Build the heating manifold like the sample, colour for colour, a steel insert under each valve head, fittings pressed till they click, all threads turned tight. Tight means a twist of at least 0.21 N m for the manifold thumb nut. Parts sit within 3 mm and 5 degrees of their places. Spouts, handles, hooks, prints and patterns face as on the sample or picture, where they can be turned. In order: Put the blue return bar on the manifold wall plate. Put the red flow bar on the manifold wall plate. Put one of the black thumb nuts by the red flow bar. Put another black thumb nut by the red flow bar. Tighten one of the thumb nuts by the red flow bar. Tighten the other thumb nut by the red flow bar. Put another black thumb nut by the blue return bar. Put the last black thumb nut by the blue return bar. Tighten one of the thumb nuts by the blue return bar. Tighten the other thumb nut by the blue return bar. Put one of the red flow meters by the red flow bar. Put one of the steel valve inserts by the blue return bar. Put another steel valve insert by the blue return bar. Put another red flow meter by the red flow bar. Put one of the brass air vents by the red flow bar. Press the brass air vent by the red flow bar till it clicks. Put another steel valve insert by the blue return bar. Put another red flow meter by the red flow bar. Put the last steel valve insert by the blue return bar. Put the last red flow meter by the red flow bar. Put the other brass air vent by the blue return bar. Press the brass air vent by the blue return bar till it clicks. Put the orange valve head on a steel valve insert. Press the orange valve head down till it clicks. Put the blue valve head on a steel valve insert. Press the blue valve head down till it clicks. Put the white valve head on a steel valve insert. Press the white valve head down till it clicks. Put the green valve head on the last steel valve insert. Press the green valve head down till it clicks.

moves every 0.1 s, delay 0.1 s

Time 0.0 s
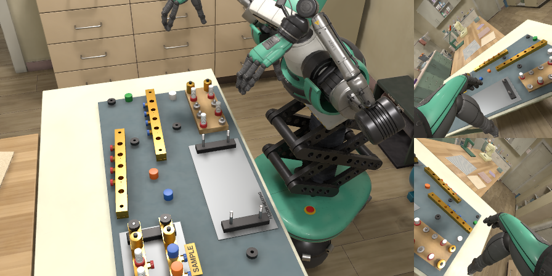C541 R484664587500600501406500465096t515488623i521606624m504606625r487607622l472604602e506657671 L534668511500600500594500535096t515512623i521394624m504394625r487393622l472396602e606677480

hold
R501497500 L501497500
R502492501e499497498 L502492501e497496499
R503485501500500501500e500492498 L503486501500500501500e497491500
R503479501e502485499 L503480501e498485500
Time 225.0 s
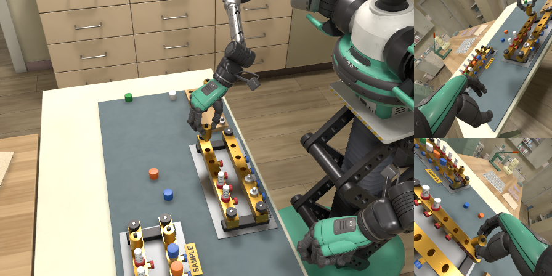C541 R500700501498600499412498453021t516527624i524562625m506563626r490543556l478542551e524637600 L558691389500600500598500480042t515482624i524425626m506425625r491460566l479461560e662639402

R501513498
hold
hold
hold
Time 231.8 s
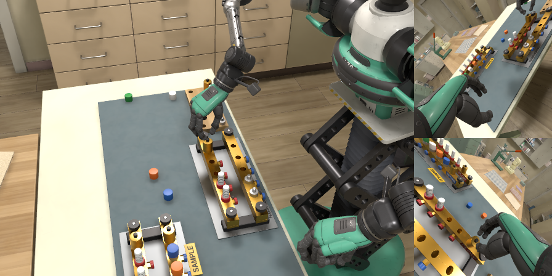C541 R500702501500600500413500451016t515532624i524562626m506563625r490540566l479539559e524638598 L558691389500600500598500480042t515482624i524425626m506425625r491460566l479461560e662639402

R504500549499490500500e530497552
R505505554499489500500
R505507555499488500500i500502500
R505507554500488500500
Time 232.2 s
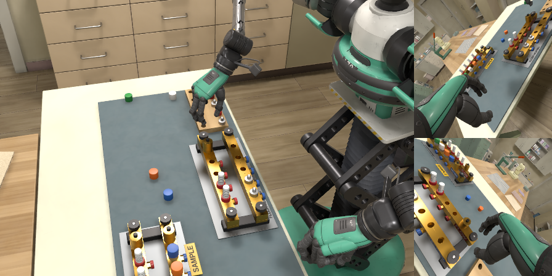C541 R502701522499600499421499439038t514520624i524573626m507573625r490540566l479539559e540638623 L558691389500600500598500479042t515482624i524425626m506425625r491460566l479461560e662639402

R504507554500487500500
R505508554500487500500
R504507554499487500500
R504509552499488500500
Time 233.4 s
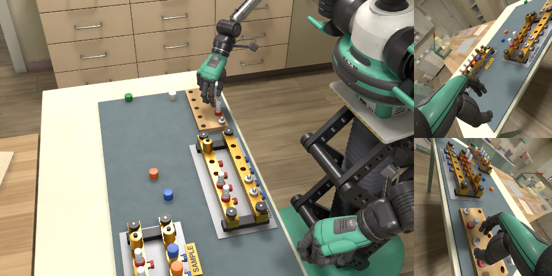C541 R505718563498600497447496415039t514520624i524573626m507574625r490540566l479539559e572640642 L558691389500600500598500480042t515482624i524425626m506425625r491460566l479461560e662639402

R500500500
hold
Rt501504500i500497500m500497500
R500503499m500498499
R500506498t501509499i499495499m500496499r500501498l500500498
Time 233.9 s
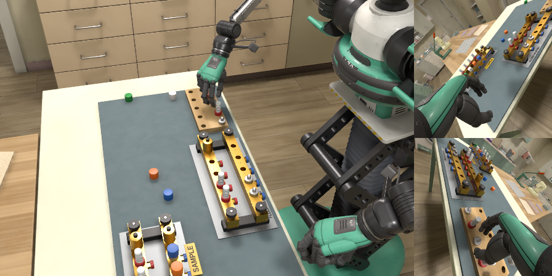C541 R505718563498600497447496415034t515522624i524571626m506572625r490540566l479539559e571640642 L558691389500600500598500480042t515482624i524425626m506425625r491460566l479461560e662639402

R500509499t500501500i500499500m500499500r499500500l500500501
R500508500t500505499i500497500m500497500r500500499l500500499
R500506500t499500500i500499500m500499500r500500501l500500501
R500503500t500503500i500495500m500496500
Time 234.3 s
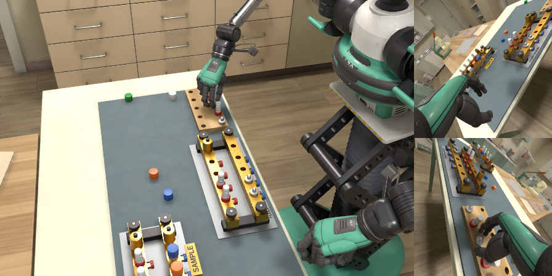C541 R505721563498600497447496415027t515527624i524568625m506569625r490540565l479539559e570640642 L558691389500600500598500480042t515482624i524425626m506425625r491460566l479461560e662639402

R500501500i500495500m500496500
Rt500503500
Rt500503500i500495500m500496500
Rt500503500i500495500m500496500
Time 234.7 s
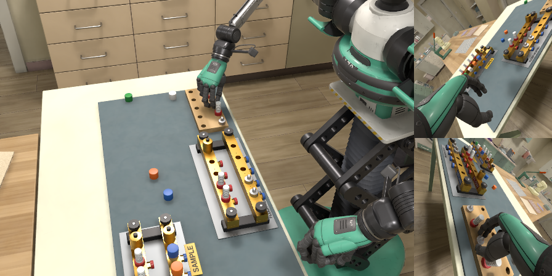C541 R505722563498600497447496415020t515529624i524563625m506565625r490540566l479539559e570640642 L558691389500600500598500480042t515482624i524425626m506425625r491460566l479461560e662639402

Rt500498500i500495500m500496500
Rt500498500i500500499m500496500
Rm500495500
Ri500502500
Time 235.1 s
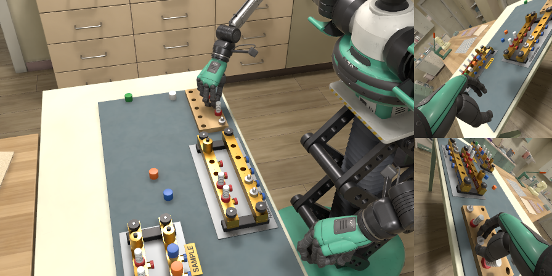C541 R505722563498600497447496415019t515527624i524561625m506561625r490540566l479539559e570640642 L558691389500600500598500480042t515482624i524425626m506425625r491460566l479461560e662639402

Rt500504499i500498500m500499499
Rt500508498i499495499m500498498r500500497l500500498
Rl501500497
Rr500500497
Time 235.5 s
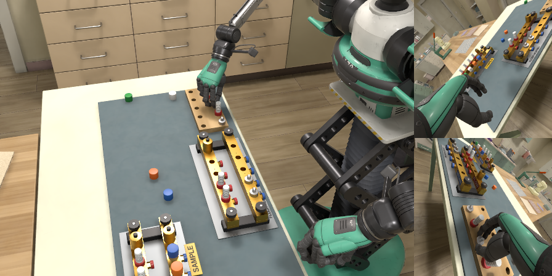C541 R505722563498600497447496415016t515529624i524560625m507560625r490540564l479539558e570640642 L558691389500600500598500480042t515482624i524425626m506425625r491460566l479461560e662639402

R500499500t501508499i499496499m499496499r500500497l501501497
Rt501509498i499495499r500500497
Rr500500497l500500498
Rt501509498m500495498r500500497l500500498
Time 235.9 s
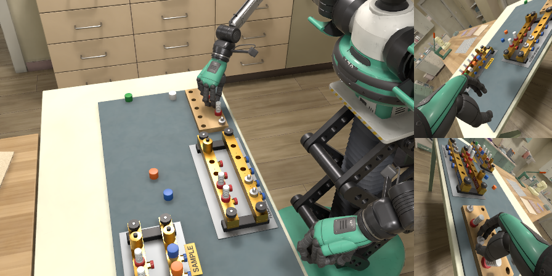C541 R505722563498600497447496415016t515529624i523560625m506560625r490540561l479540555e570640642 L558691389500600500598500480042t515482624i524425626m506425625r491460566l479461560e662639402

R500498500t501510498i500494499l500500498
R500493500i499494498r500501497l500501498
R500486499e508502501
R500477499
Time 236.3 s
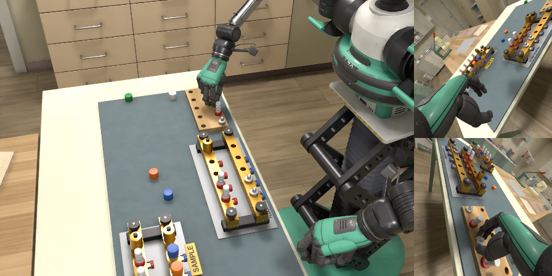C541 R505719563498600497447496415015t515529624i523560625m506560625r491541557l479541552e571640642 L558691389500600500598500480042t515482624i524425626m506425625r491460566l479461560e662639402

R501470497r499501499l500501499
R502467491
R504469483t501512497i499494498m500495498r499501499l500501499
R506474473500500500500t501514496i499493498m500494498r500501499
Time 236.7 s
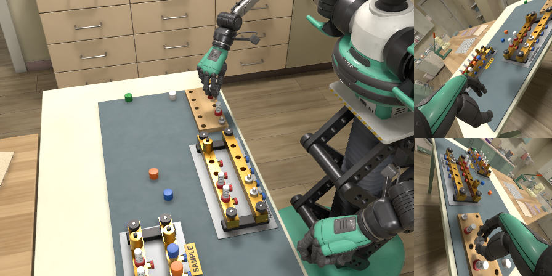C541 R506708560498600497447496415015t515529624i523560625m506560625r490542557l478542551e574640643 L558691389500600500598500480042t515482624i524425626m506425625r491460566l479461560e662639402

R508478464t501515495i499492497m500493497
R509483456
R511487450r500501500
R512492447
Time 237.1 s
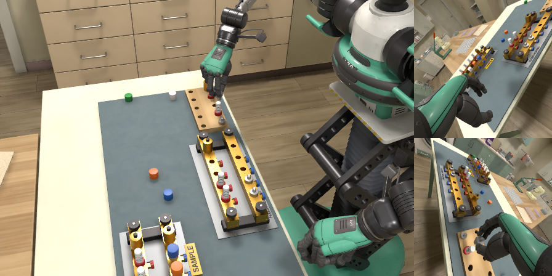C541 R510700543498600497448497415015t515530624i524559625m507559625r490543556l478542551e562639639 L558691389500600500598500480042t515482624i524425626m506425625r491460566l479461560e662639402

R513495446499500501500t501512497i499494498m499494498e454494474
R512497446499501501500t501510497m499496498
R512497446t501511497m500495498
R513500445t501513497
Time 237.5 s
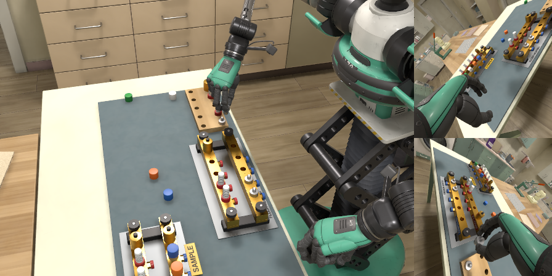C541 R515698521498600497447496415015t515529624i524559625m506559625r490543556l478542551e543637626 L558691389500600500598500480042t515482624i524425626m506425625r491460566l479461560e662639402

R513500445t501515496i499493498m500494497
R513500445
R513502446m499493497e467500446
R513505447i498492497e473503445
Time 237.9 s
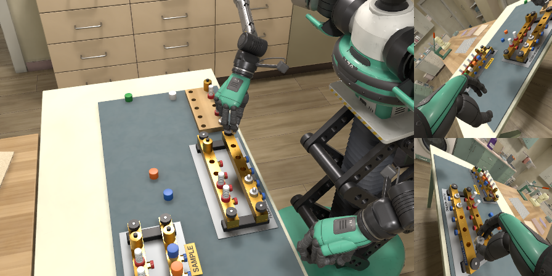C541 R520699499498600497447496415015t515530624i524559625m506560625r490543556l478542551e527637606 L558691389500600500598500480042t515482624i524425626m506425625r491460566l479461560e662639402

R512509450e479505446
R510513458
R508518470
R504519484
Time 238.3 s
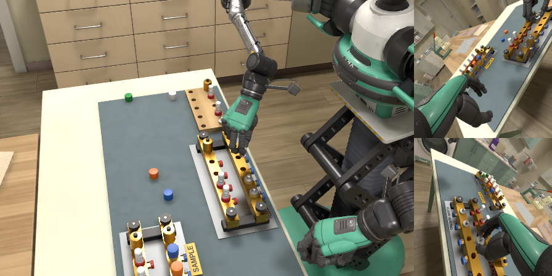C541 R524704482498600497447497415014t514530624i524559625m506559625r490543556l478542551e521641587 L558692389500600500598500480042t515482624i524425626m506425625r491460566l479461560e662639402

R502516495
R500510500t502513496i499493498m500495498
Rt502510497i499495498m500496498
hold
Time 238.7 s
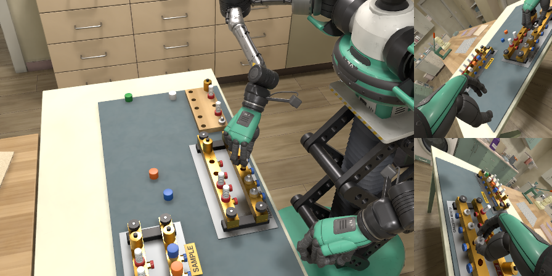C541 R524709480498600497447496415015t515530624i524559625m506560625r490543556l478542551e520644585 L558691389500600500598500480042t515482624i524425626m506425625r491460566l479461560e662639402

hold
R500501501m500496499
R500502501
R500504501
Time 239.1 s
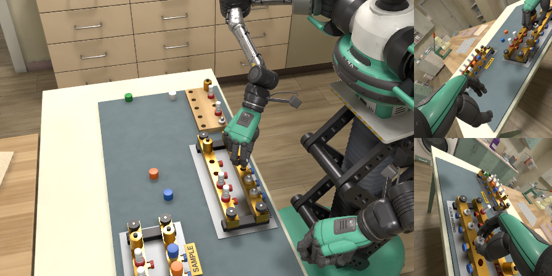C541 R524709480498600497447496415015t515530624i524560625m506560625r490543556l478542551e520644585 L558691389500600500598500480042t515482624i524425626m506425625r491460566l479461560e662639402

R500505500
R501505500
R500505500
hold
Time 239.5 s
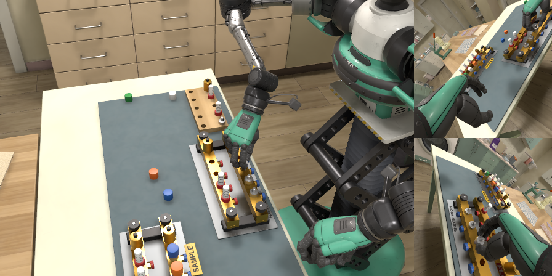C541 R524711480498600497447496415015t515530624i524560625m506560625r490543556l478542551e520645585 L558691389500600500598500480042t515482624i524425626m506425625r491460566l479461560e662639402

Rt501511497i498493498m500495498
Rt501513497i498492498m500494498
Rt501515496i498491497m500493497
hold
R501503501t502522492i498488495m500490495
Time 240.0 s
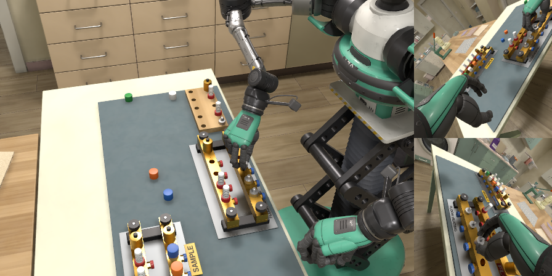C541 R524711480498600496447496415014t515530624i523559625m506559625r490543556l478542551e520645585 L558691389500600500598500480042t515482624i524425626m506425625r491460566l479461560e662639402

R501507501t503526490i498486495m500488495
R500510501t503527490
R501512501500500500500
R501512501m499487494e500503498
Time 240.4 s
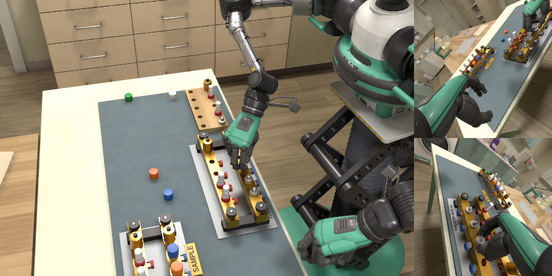C541 R524713480498600496447495415014t514531624i524559625m507560625r490543556l478542551e521647585 L558691389500600500598500480042t515482624i524425626m506425625r491460566l479461560e662639402

R501512501
R501509501
R500509501
R500507501
